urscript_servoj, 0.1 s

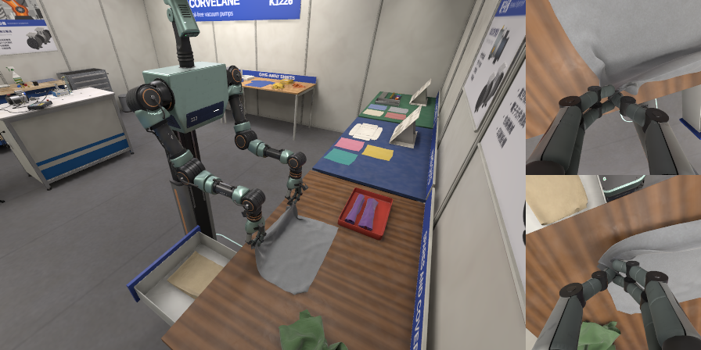R joints 17 -8 74 -7 -91 -74, 509 -176 929, 0 1 -100, 24 97 1, 0, tips 0 -6 145, 12 7 146, -12 5 147. L joints 17 -8 74 -4 -91 72, 510 157 929, 0 -7 -100, -34 -94 7, 0, tips 0 6 144, 12 -6 146, -12 -4 145. Torso joints 934. Base. Camera 924 -718 1716, -47 69 -55, 83 56 -2
servoj([0.2958, -0.1344, 1.2919, -0.1143, -1.5880, -1.2863]) # right
rq_move(255) # right
set_thumb([0.000, -0.006, 0.145]) # right
set_index([0.012, 0.007, 0.146]) # right
set_middle([-0.012, 0.005, 0.147]) # right
servoj([0.2990, -0.1476, 1.2858, -0.0715, -1.5833, 1.2635]) # left
rq_move(255) # left
set_thumb([0.000, 0.006, 0.144]) # left
set_index([0.012, -0.006, 0.146]) # left
set_middle([-0.012, -0.004, 0.145]) # left
set_torso([0.934])
set_base([0.000, 0.000, 0.0000])

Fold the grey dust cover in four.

servoj([0.2956, -0.1327, 1.2689, -0.1131, -1.5920, -1.2838]) # right
set_thumb([0.000, 0.020, 0.129]) # right
set_index([0.012, -0.011, 0.137]) # right
set_middle([-0.012, -0.017, 0.135]) # right
servoj([0.2982, -0.1440, 1.2637, -0.0654, -1.5875, 1.2659]) # left
set_thumb([0.000, -0.017, 0.130]) # left
set_index([0.012, 0.012, 0.136]) # left
set_middle([-0.012, 0.010, 0.137]) # left
